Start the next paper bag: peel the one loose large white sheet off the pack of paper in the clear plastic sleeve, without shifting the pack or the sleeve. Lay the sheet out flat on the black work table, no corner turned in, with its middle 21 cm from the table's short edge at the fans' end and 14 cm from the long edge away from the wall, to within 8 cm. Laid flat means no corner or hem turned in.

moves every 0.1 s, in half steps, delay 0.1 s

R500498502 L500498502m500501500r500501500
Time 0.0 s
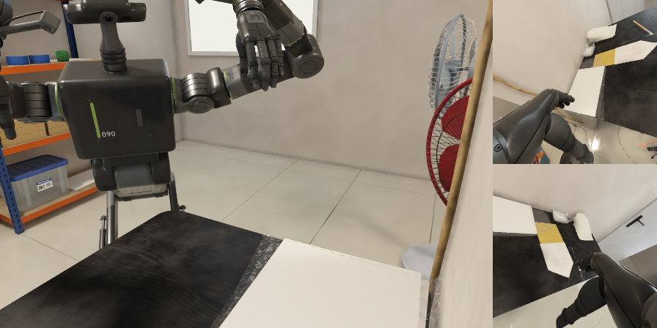C520 R411537373500600500527500404096t515488623i521606624m504606625r487607622l472604602e332521406 L506523433500600500473500596096t515512623i521394624m504394625r487393622l472396602e544516507

L506504499498502500500t500494501i500506501m500506500r500506500l500504502
L513514492496506501500t500489501i500511501m500512500r500512500l500509504
R500498502 L530536477492512501500t500488501i500512501m500512500r500512500
R500498502 L546556460488522502500t500491500m500506500r500506500l500504502
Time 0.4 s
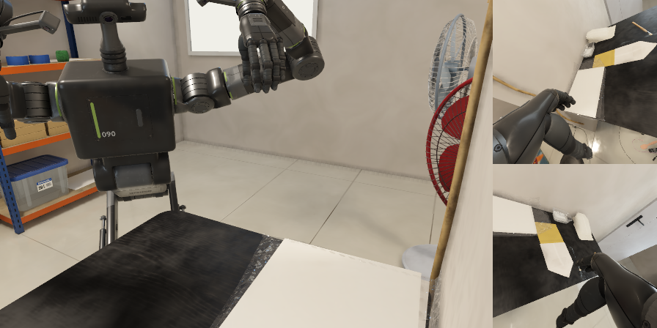C520 R410537373500600500527500404096t515488623i521606624m504606625r487607622l472604602e332521407 L508525432500600498476501597085t515503624i521404626m504403625r488403622l472402605e545517508

L561570451484526503500t500487501i500506501m500503500r500505500l501505503
L566576450482528503500t500498500i500501500m500503500r500503500
L566578450482528503500t500499500i500502499m500505500r500504500
L566578450482528501500i500501499
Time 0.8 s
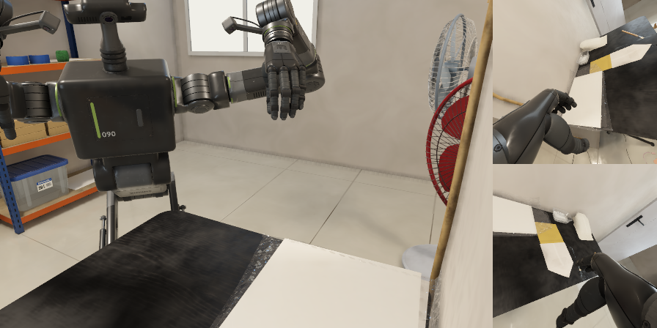C520 R411537373500600500527500404096t515488623i521606624m504606625r487607622l472604602e332521406 L521540420497599488495512599070t515495625i521410626m504410625r488410622l473408608e548530516

L564576448482528501500t500491500i500502500
L564576448482528503500t501476498i500510501m500506500
L566578446482528503500t500502500i500501500m500499500
L568578446482528503500i500498500m500498500
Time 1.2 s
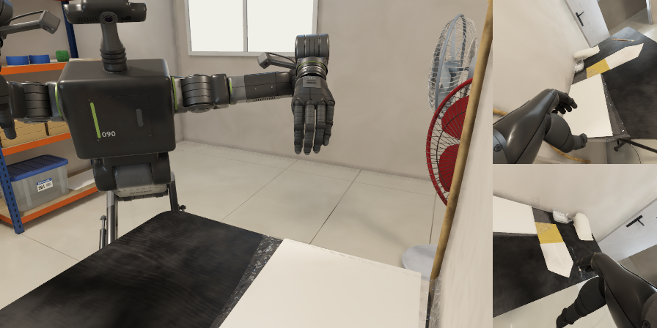C520 R411537373500600500527500404096t515488623i521606624m504606625r487607622l472604602e332521406 L532554411493598479512521597050t516480624i521416626m504414625r488411622l473409608e548535518

L564576446482528501500m500497500
L564578446482528501500e501506461
L558584449482528501500
L553590452480528501500
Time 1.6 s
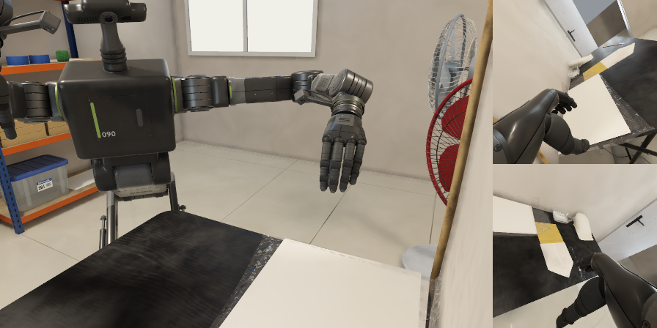C520 R411537373500600500527500404096t515488623i521606624m504606625r487607622l472604602e332521406 L546571399486594470531533589068t515494625i521412626m504411625r488411622l473409608e549538510

L534594464484526503500
L518594473486522502500
L503582481490514500500
L496568489e494542479
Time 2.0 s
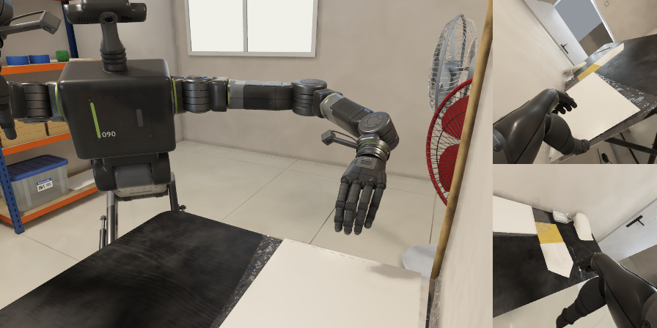C520 R411537373500600500527500404096t515488623i521606624m504606625r487607622l472604602e332521406 L550589393479591464543542580068t515494625i521412626m504411625r488411622l473409608e548545500

L495548493e496536489
L495532497e497526492
L498516498
hold
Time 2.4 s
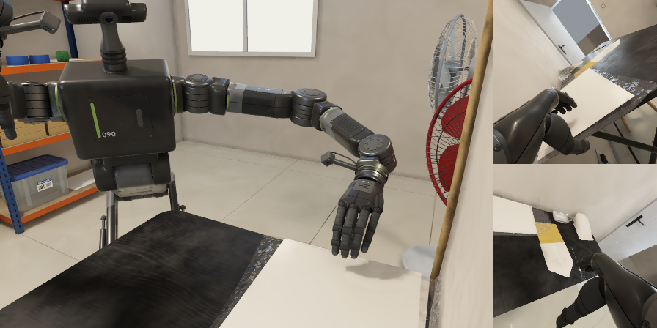C520 R411537373500600500527500404096t515488623i521606624m504606625r487607622l472604602e332521406 L550597391479591463544542579068t515494625i521412626m504411625r488411622l473409608e547550498

hold
hold
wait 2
L498496502
hold
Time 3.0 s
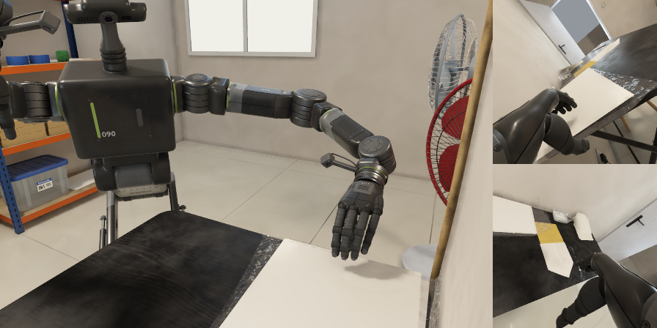C520 R411537373500600500527500404096t515488623i521606624m504606625r487607622l472604602e332521406 L550597391480591463544542579068t515494625i521412626m504411625r488411622l473409608e547551498

L500496502
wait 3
L498498502
L498500502
L498504500
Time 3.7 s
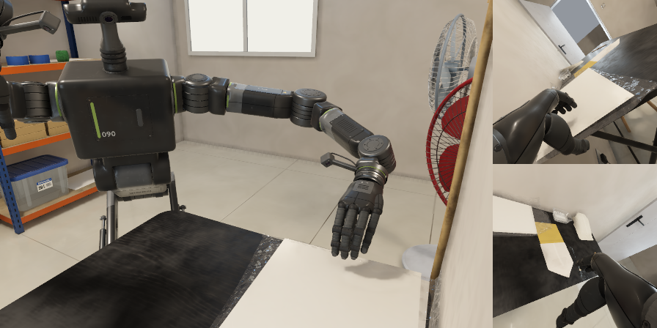C520 R411537373500600500527500404096t515488623i521606624m504606625r487607622l472604602e332521406 L550597392480591463544542579068t515494625i521412626m504411625r488411622l473409608e547551498

L498506498e497516496
L497508496
L498508498
L498508498
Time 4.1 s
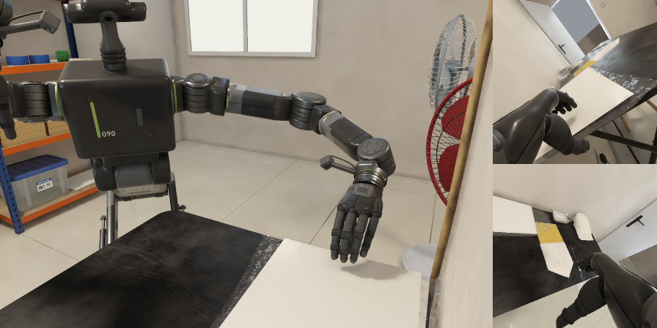C520 R411537373500600500527500404096t515488623i521606624m504606625r487607622l472604602e332521406 L549599391480591463544542579068t515494625i521412626m504411625r488411622l473409608e547553497

L498508498e497514496
L498508498
L496508499
L496506499
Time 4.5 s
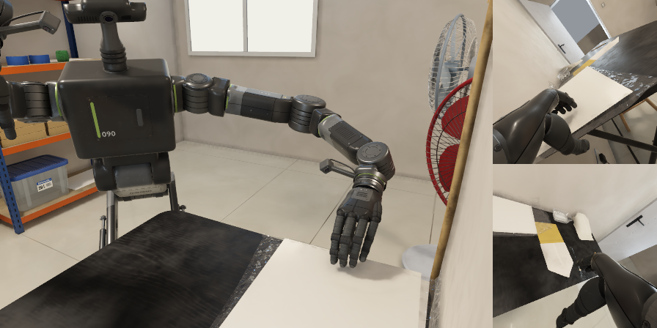C520 R411537373500600500527500404096t515488623i521606624m504606625r487607622l472604602e332521406 L549601390480591463544542579068t515494625i521412626m504411625r488411622l473409608e546555497

L498506498
L500506498
L500504500
hold
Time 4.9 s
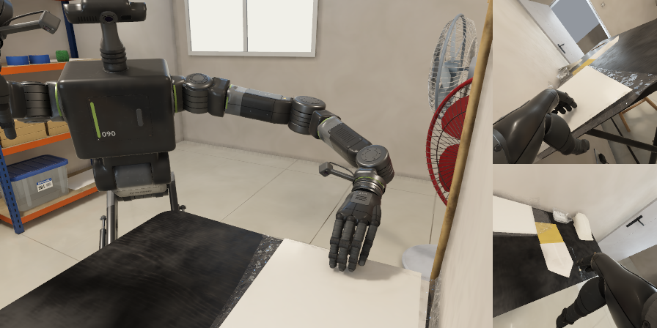C520 R411537373500600500527500404096t515488623i521606624m504606625r487607622l472604602e332521406 L549602390480591463544542579068t515494625i521412626m504411625r488411622l473409608e546556496

L500500502
hold
hold
hold
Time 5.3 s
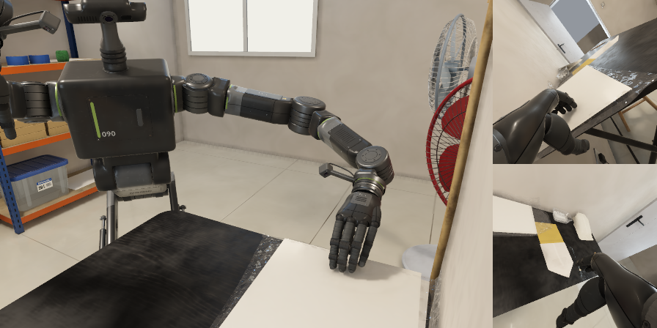C520 R411537373500600500527500404096t515488623i521606624m504606625r487607622l472604602e332521406 L549603390480591463544542579068t515494625i521412626m504411625r488411622l473409608e546556496

L498500502
hold
hold
L500498500
hold
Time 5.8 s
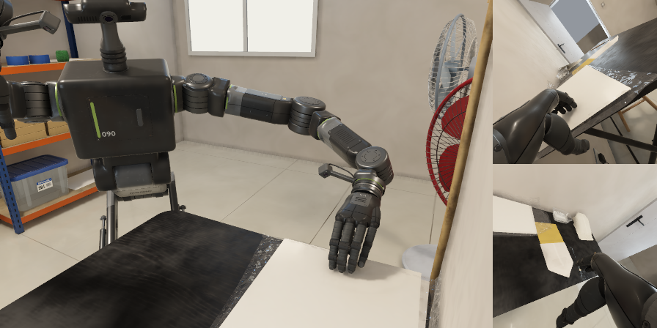C520 R411537373500600500527500404096t515488623i521606624m504606625r487607622l472604602e332521406 L549603390480591463544542579068t515494625i521412626m504411625r488411622l473409608e546556496

hold
hold
L500498502
L500500502
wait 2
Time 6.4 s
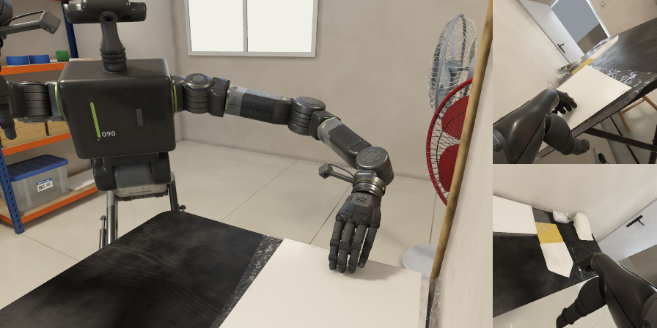C520 R411537373500600500527500404096t515488623i521606624m504606625r487607622l472604602e332521406 L549603390480591463544542579068t515494625i521412626m504411625r488411622l473409608e546556496

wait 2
Li500499499
hold
L498500502
hold
L500498502
Lm500501500
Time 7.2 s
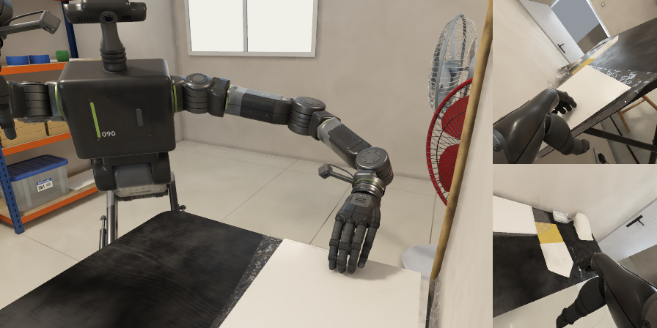C520 R411537373500600500527500404096t515488623i521606624m504606625r487607622l472604602e332521406 L549603390480591463544542579069t515494625i521411625m504411625r488411622l473409608e546556496

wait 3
Lm500501500
hold
L501498504
L503498508
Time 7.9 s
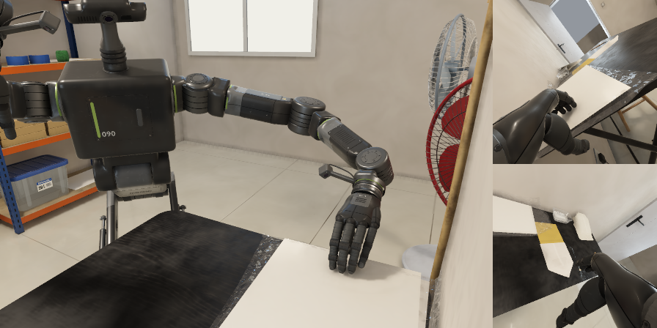C520 R411537373500600500527500404096t515488623i521606624m504606625r487607622l472604602e332521406 L549603390480591463544542579068t515494625i521411625m504411625r488411622l473409608e546556496

L509498517
L512498524
L515498528
L515498528
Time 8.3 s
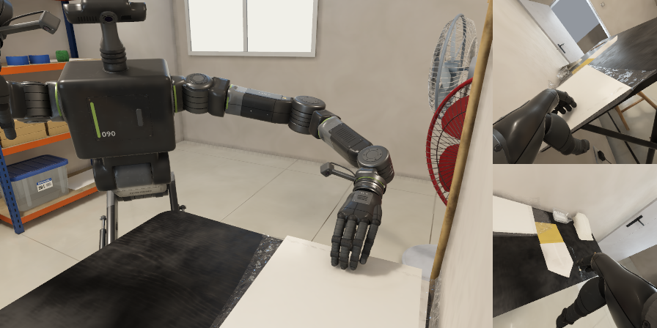C520 R411537373500600500527500404096t515488623i521606624m504606625r487607622l472604602e332521406 L551603394480591463544542579068t515494625i521411625m504412625r488411622l473409608e547556499

L515500530
L515498530
L512498522
L509498515
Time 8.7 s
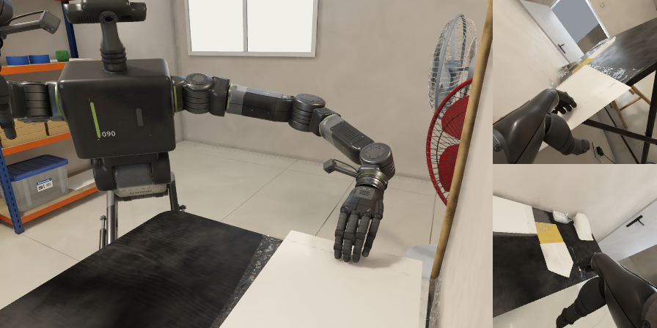C520 R411537373500600500527500404096t515488623i521606624m504606625r487607622l472604602e332521406 L554603399480591463544542579068t515494625i521411625m504411625r488411622l473409608e547555503

hold
L501498504
hold
hold
L500496498494502503500t500498500i500503501m500503500r500503500l500503501
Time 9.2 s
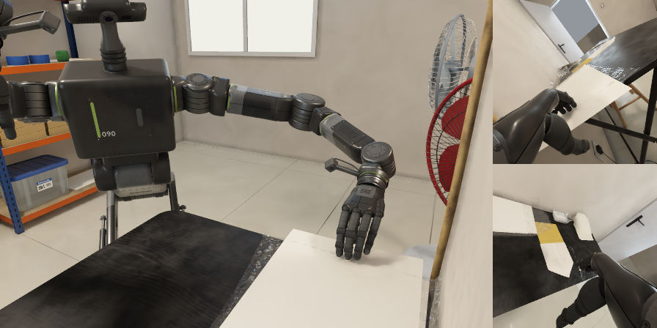C520 R411537373500600500527500404096t515488623i521606624m504606625r487607622l472604602e332521406 L554603400480591463544542579068t515494625i521411625m504411625r488411622l473409608e547555504

L498494498491502506500t500497500i500504501m500501500r500507500l500507501
L498494498487500508500t500500499m500502500r500502500l500503501
L498496502485500509500t500497500i500504500m500505500r500505500l500504500
L503498504482500511500t500496500r500504500l500503500e495528507
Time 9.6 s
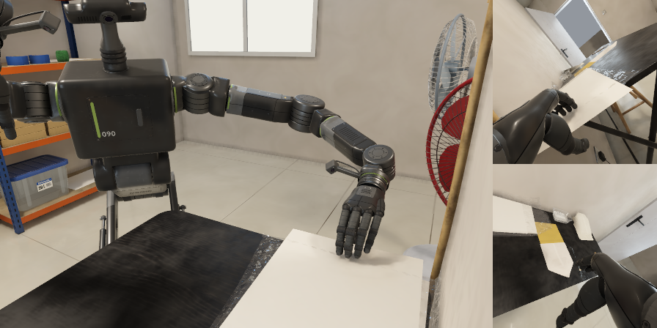C520 R411537373500600500527500404096t515488623i521606624m504606625r487607622l472604602e332521406 L554602399476587458543549576064t515493624i521415626m504414625r488415622l473413610e547556504

L503500506480500512500t500495500i500504500m500505500r500505500
L503502506480500512500t500496500i500505500m500505500r500504500l500503499e491540508
L501502504478500512500t500496500m500505500r500505500
L501504506478500514500t500496500i500505500m500505500r500505500l500504500e486546502
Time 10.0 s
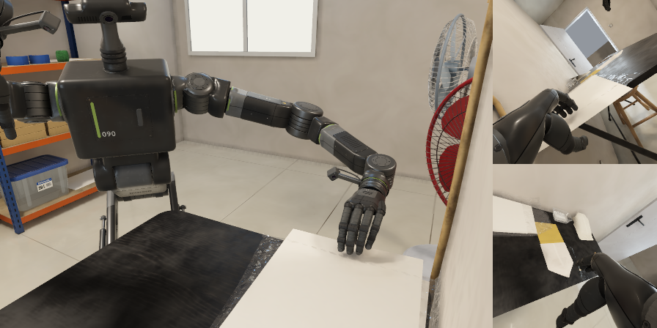C520 R411537373500600500527500404096t515488623i521606624m504606625r487607622l472604602e332521406 L554602399470579446539562569052t515488624i521420626m504421625r488421622l473419609e546562506

L501502504476500514500t500494500i500505500m500505500r500505500l499506500
L503502506476500514500i500506500m500505500r500504500
L501502504476500514500t500494500i500506500m500505500r500505500l500505500
L501502504476500514500i500506500m500505500r500504500l500505500
